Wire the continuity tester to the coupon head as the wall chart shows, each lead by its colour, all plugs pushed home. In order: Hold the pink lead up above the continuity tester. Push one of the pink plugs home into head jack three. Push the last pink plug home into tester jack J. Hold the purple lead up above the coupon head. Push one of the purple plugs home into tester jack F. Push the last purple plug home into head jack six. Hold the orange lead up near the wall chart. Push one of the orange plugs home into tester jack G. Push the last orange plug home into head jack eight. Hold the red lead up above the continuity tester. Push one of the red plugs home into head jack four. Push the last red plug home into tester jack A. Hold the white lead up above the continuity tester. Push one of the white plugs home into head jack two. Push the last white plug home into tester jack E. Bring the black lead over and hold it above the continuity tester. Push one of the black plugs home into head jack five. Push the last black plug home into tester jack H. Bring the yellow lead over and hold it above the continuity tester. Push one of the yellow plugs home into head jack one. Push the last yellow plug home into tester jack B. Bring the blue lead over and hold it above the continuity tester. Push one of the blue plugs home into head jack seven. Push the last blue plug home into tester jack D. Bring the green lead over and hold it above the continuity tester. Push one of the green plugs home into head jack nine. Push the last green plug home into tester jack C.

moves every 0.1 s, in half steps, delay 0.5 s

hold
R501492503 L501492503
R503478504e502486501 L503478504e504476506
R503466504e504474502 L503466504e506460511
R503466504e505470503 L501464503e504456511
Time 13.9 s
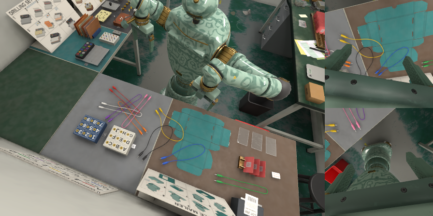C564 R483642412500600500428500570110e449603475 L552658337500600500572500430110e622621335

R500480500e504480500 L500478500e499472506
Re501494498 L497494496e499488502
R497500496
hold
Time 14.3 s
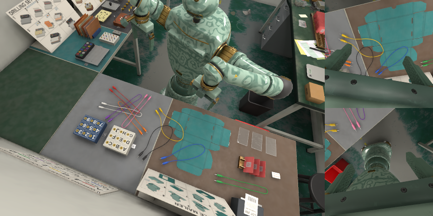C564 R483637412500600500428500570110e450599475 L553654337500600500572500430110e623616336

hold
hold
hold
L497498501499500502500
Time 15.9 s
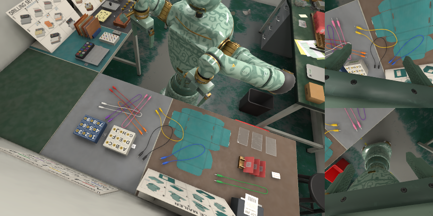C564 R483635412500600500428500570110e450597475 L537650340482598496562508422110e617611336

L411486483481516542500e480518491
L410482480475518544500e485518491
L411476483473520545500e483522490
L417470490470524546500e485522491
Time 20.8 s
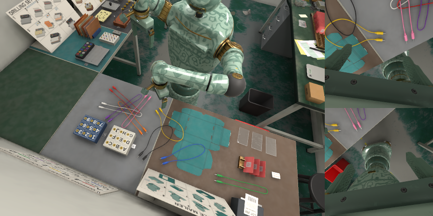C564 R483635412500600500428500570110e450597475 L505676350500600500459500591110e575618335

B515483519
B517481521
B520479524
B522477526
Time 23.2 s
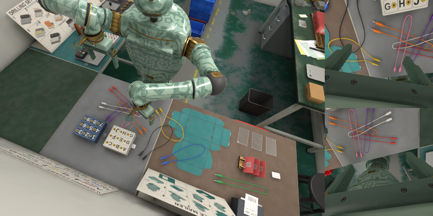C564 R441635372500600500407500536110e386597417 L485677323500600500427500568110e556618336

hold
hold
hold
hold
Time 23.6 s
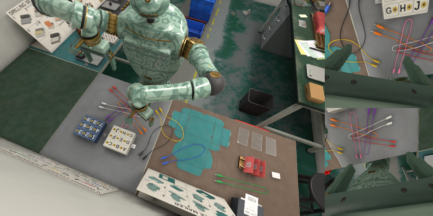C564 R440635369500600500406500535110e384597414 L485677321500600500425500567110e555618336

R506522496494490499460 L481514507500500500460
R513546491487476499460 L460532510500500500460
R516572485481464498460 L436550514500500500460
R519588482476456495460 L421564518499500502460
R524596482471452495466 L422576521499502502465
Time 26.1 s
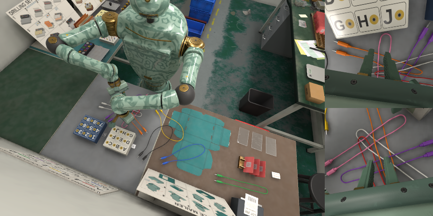C564 R454706358530586459419500441021e372645407 L461707327500600500426500567022e531637334

R501522503 L502522501
L500510500
L500504500
hold
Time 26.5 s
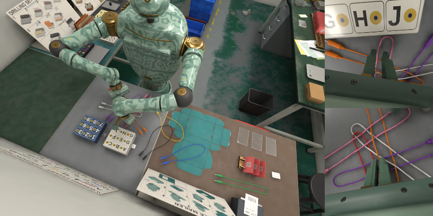C564 R455717358530586459419500441005e373652407 L461718329500600500419500559014e529644334

hold
hold
L500502500
L500504500
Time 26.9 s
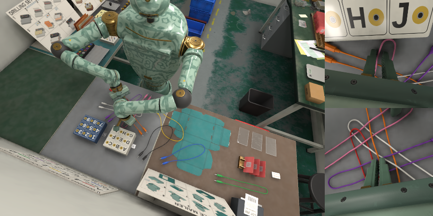C564 R455718358530586459419500441005e373653407 L461722329500600500419500559014e529646334

hold
hold
L500502500500500500487
hold
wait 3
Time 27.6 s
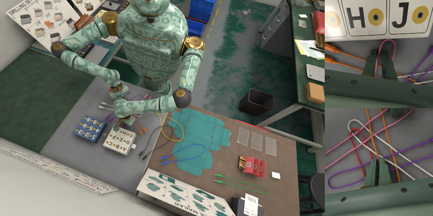C564 R455718358530586458419499441005e373653407 L461722329500600500419500559014e529646334

hold
L499478502
L501452503
L502432505
L502422510
L500418513
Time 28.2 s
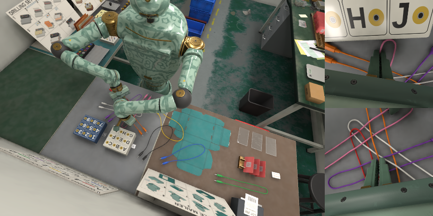C564 R455718358530586459419499441005e373653407 L461722329500600499419501559002e529646334

L502416514
L500416513
L501416512
L499416511
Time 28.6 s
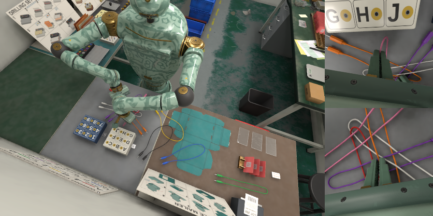C564 R455718358530586459419500441005e373653407 L461708330500600499419500559002e531638334

L500416509
L501416507
L500416504
L501416503
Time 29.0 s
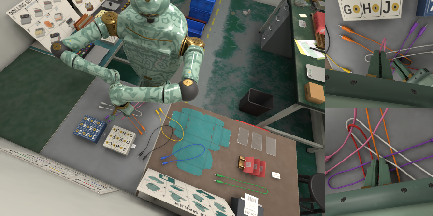C564 R455718358530586459419500441005e373653407 L461690333500600499419500559002e532627335

L501416503
L501416503
L499416502
L499416502
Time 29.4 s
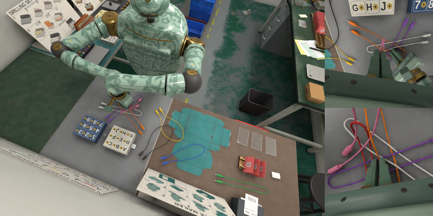C564 R455718358530586459419499441005e373653407 L461672334499600500419500559002e533616338

L501416503
L501416503
L499418502
L499432502
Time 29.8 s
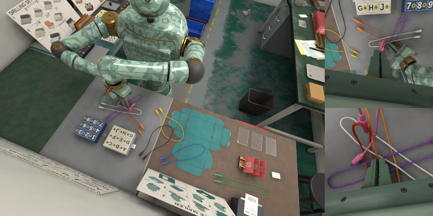C564 R455718358530586459419499441005e373653407 L461651335499600500419500559002e532605343

L499448502
L500472500
hold
hold
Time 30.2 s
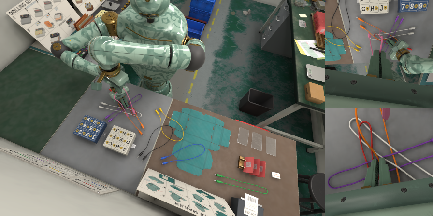C564 R455718358530586459419499441005e373653407 L461635336499600500419499558002e530596350

hold
hold
hold
hold
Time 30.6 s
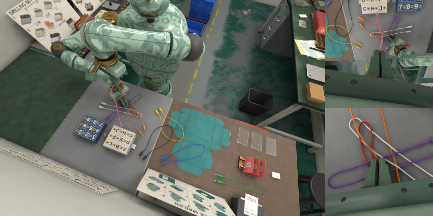C564 R455718358530586459419499441005e373653407 L461627336499600500419500558002e528592353

hold
hold
hold
hold
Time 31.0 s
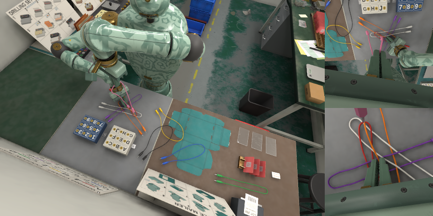C564 R455718358530586459419499441005e373653407 L461628336499600500419500558002e528592353

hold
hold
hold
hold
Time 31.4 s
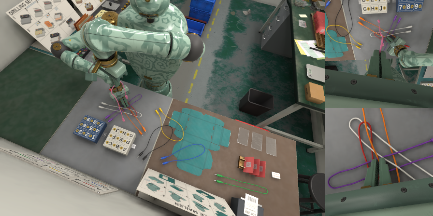C564 R455718358530586459419499441005e373653407 L461628336499600500419500558002e528592353

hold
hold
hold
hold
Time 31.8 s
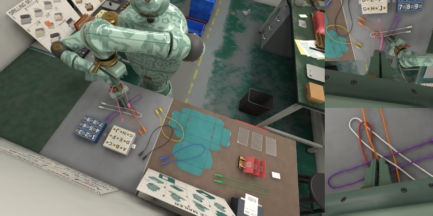C564 R455718358530586459419500441005e373653407 L461628336499600500419500558002e528592353

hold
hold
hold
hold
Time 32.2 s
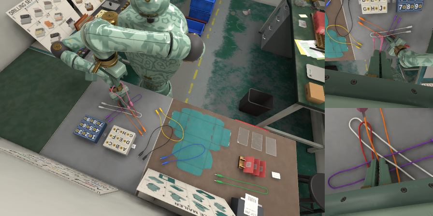C564 R455718358530586459419500441005e373653407 L461628336499600500419500558002e528592353

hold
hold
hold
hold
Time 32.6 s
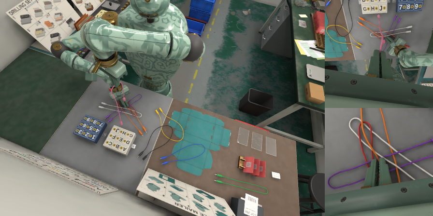C564 R455718358530586459419500441005e373653407 L461628336499600500419500558002e528592353

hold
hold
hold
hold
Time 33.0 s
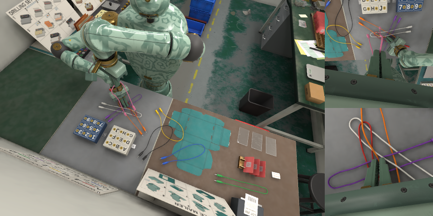C564 R455718358530586459419500441005e373653407 L461628336499600500419500558002e528592353

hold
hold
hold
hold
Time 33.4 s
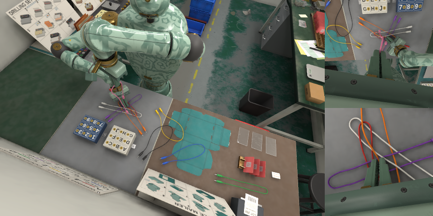C564 R455718358530586459419500441005e373653407 L461628336499600500419500558002e528592353

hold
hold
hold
R498496504502500501517 L500498500500504500500
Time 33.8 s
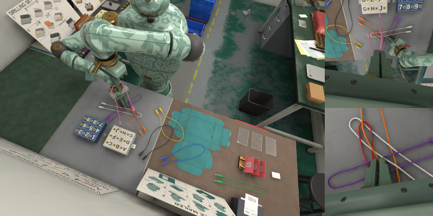C564 R455718358530586459419500441005e373653407 L461628336499600500419500558002e528592353

R497480505 L500500500500506500500
R497464505 L499500502500512500500
R495454502 L498498504500516500500
R493454497498500499500 L498498504500522500500
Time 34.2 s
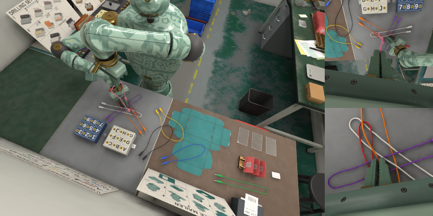C564 R455718358530586459419500441005e373653407 L461628336499600500419500559002e528592353

R488458488497500496500 L499500502500526500500
R481454474495500496500 L499500502500530500500
R476450462492500494500 L498500504500530500500
R474450457490500493500 L497502505500530500500
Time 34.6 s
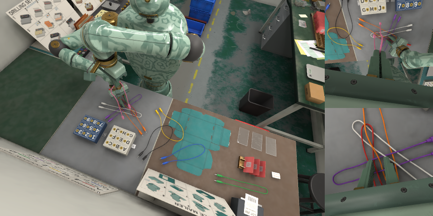C564 R454711359530586459419500441022e371648408 L461627336500600500425500567002e528592353

R472454456490500493500 L498512504500530500500
R478468461492500494500 L498536504500528500500
R487484465493500497500 L499558502500526500500
R496504471 L499560502500522500500
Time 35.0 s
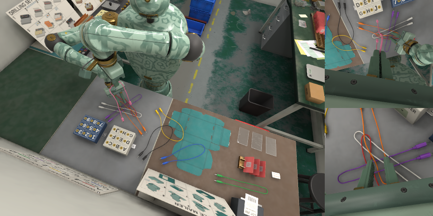C564 R449700353533583455419500441022e369643412 L460628336500600500442500581002e528592354

R501520478 L501552503500516500500
R506522487 L501540503500510500500
R505518494 L501528503500506500500
R503510499 L501514503
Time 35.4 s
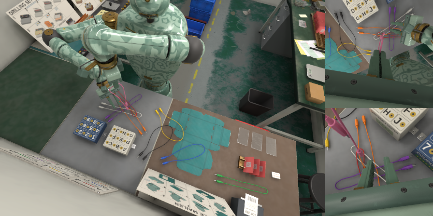C564 R445695345536579451420500441022e367641414 L460635337500600500458500591002e529595351

hold
L500498500
L500498500
hold
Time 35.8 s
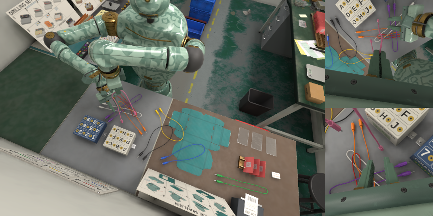C564 R446699342536579451419499441022e368644412 L460645337500600500467500594002e530600347

hold
hold
hold
hold
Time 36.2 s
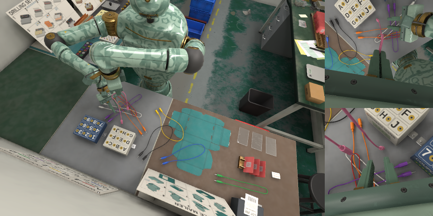C564 R446699342536579450419499441022e368644412 L460645337500600500467500594002e530600347

hold
hold
hold
hold
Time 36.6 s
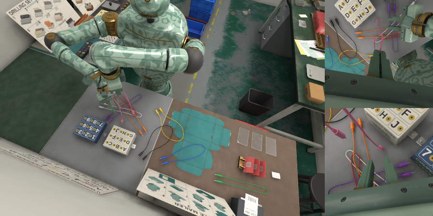C564 R446699342536579450419499441022e368644412 L460645337500600500467500594002e530600347

L500500500
L499500488
L495498478
L497498483
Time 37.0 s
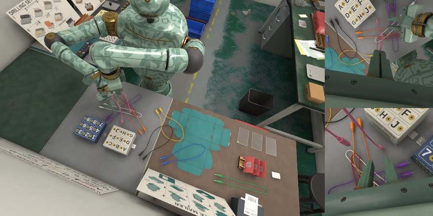C564 R446699342536579450419499441022e368644412 L460645337500600500467500594002e530600347

L501498494499500502500
L502488501
L501478503
L499478502
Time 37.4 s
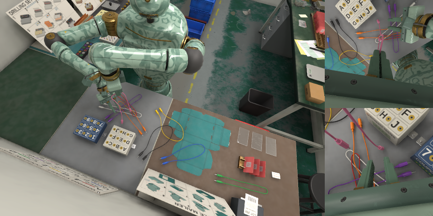C564 R446699342536579450419499441022e368644412 L459645334500600500467500594002e529600347

L500482500
hold
L501496503
L500498504
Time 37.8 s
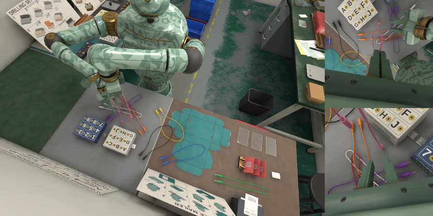C564 R446699342536579450419499441022e368644412 L459643334500600500467500594002e529599348

L501498507
L503498508
L502498510
L502500510
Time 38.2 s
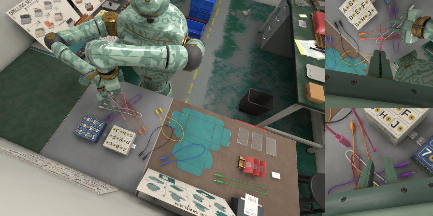C564 R446699342536579450419499441022e369644412 L459641334500600500467500594002e529598348

L504500511
L504498511
L504498511
L502500510
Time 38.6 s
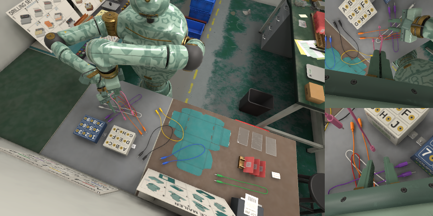C564 R446699342536579450419499441022e368644412 L459640335500600500467500594002e529598348

L502500510
L502508510
L503516508
L500520504
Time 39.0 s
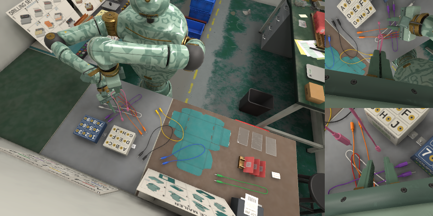C564 R446699342536579450419499441022e368644412 L460640337500600500467500594002e530598348

L501518503
L502512501
hold
hold
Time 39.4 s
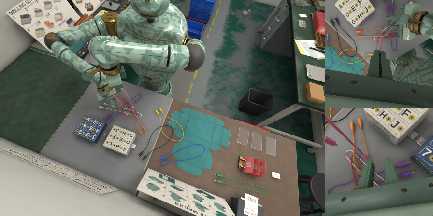C564 R446699342536579450419499441022e368644412 L460643339500600500467500594002e531598347

hold
hold
hold
hold
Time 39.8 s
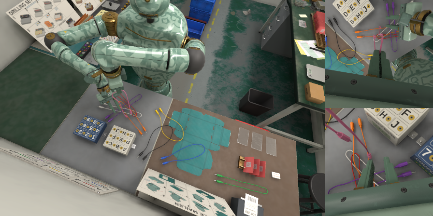C564 R446699342536579450419499441022e368644412 L460645339500600500467500594002e531600346

hold
hold
hold
hold
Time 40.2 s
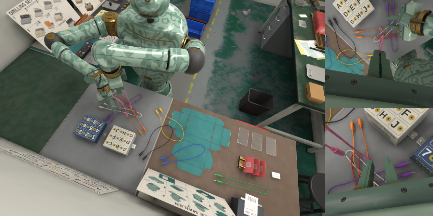C564 R446699342536579450419499441022e368644412 L460645339500600500467500594002e531600346

hold
hold
hold
R514510502496500498513
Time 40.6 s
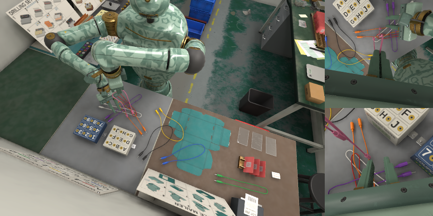C564 R446699342536579450419499441022e368644412 L460645339500600500467500594002e531600346

R530522503494500499500
R542532504491500500500
R545538503491500500500
R538536498494500499500
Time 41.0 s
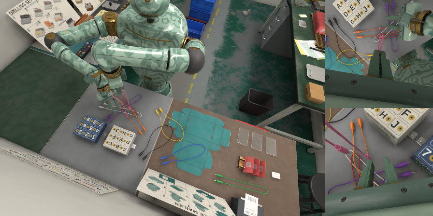C564 R446700342536579450419499441022e368644412 L460645339500600500467500594002e531600346

R529532489496500500500
R520528485
R513522486
R506512492
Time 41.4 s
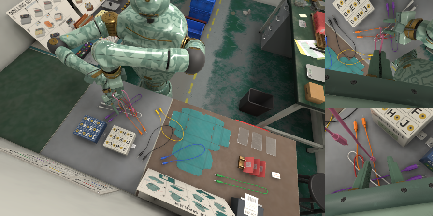C564 R455707342536576446420496441035e372651407 L460645339500600500467500594002e531600346

hold
hold
hold
hold
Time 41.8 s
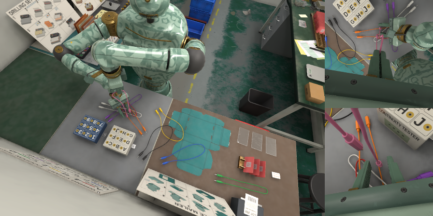C564 R459713339536575445419495441035e376656403 L460645339500600500467500594002e531600346

hold
R498496504
R497494505
R498494504
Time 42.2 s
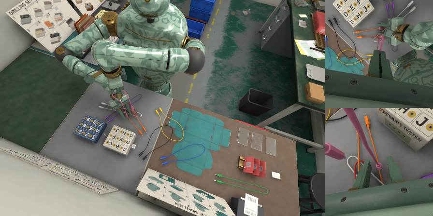C564 R459713339536575445419495441035e376656403 L460645339500600500467500594002e531600346

hold
hold
hold
hold
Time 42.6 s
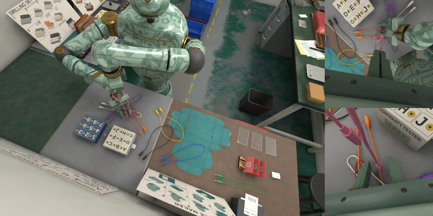C564 R459712339536575445419495441035e376656403 L460645339500600500467500594002e531600346

hold
hold
hold
R502500501500500500465
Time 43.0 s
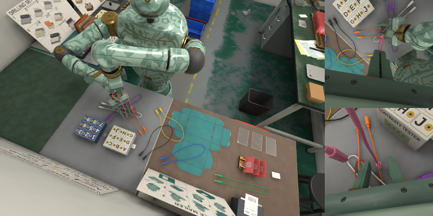C564 R459712339536575445419495441035e376656403 L460645339500600500467500594002e531600346

hold
hold
hold
hold
